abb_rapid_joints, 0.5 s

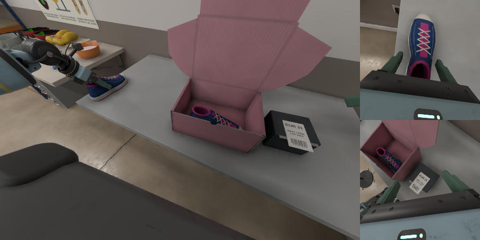R joints 102 50 -27 108 -89 101 1, 527 -262 235, 39 47 -79, 77 -64 0, 110. L joints 112 85 -78 93 -88 59 -6, 551 547 52, 52 -12 -84, -21 -98 0, 84. Torso joints 330. Base. Camera 210 26 385, 59 22 -77, 34 -94 0
T_ROB_R: MoveAbsJ [102.2,50.3,-27.2,108.2,-89.2,101.0,0.6], vmax, fine, tool0;
T_ROB_R: g_MoveTo 110.0;
T_ROB_L: MoveAbsJ [111.6,85.3,-77.7,92.9,-87.6,59.4,-5.5], vmax, fine, tool0;
T_ROB_L: g_MoveTo 84.4;
Set_torso [330.0];
Set_base [0.0,0.0,0.0];

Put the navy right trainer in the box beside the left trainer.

T_ROB_L: MoveAbsJ [110.5,84.3,-78.1,91.8,-88.0,57.8,-5.6], vmax, fine, tool0;
